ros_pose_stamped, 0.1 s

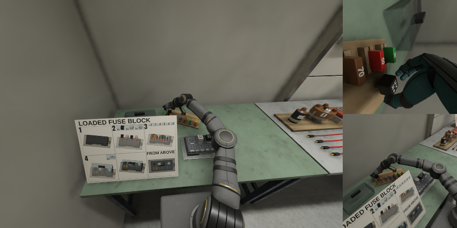R 702 104 51, 58 -8 -81, 13 99 0, 41, tips 13 13 104, 18 66 105, 3 67 105. Base. Camera 24 151 591, 75 -7 -66, -9 -100 0
pose: {position: {x: 0.7023, y: 0.1044, z: 0.0509}, orientation: {x: 0.062, y: 0.949, z: -0.021, w: 0.308}}
gripper: {position: 0.0410}
thumb: {thumb_x: 0.0127, thumb_y: 0.0127, thumb_z: 0.1044}
index: {index_x: 0.0180, index_y: 0.0660, index_z: 0.1053}
middle: {middle_x: 0.0035, middle_y: 0.0668, middle_z: 0.1055}
base: {forward: 0.0000, left: 0.0000, turn_left: 0.000}

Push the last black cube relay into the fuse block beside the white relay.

pose: {position: {x: 0.7026, y: 0.1036, z: 0.0406}, orientation: {x: 0.062, y: 0.949, z: -0.022, w: 0.309}}
gripper: {position: 0.0413}
thumb: {thumb_x: 0.0128, thumb_y: 0.0122, thumb_z: 0.1044}
index: {index_x: 0.0180, index_y: 0.0663, index_z: 0.1053}
middle: {middle_x: 0.0035, middle_y: 0.0670, middle_z: 0.1054}
base: {forward: 0.0001, left: 0.0000, turn_left: 0.000}
